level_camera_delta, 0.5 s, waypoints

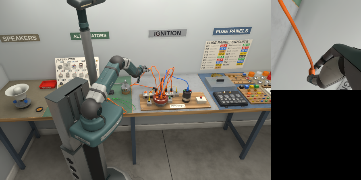R 101 835 1495, 84 30 45, -46 -6 89, 3, tips 15 33 124, 16 58 125, 7 45 63. Base. Camera 1895, -1 58 81, 100 2 0

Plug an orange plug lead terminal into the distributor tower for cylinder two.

R487366476520498463497t504530487i505472486m500500499 B500500500
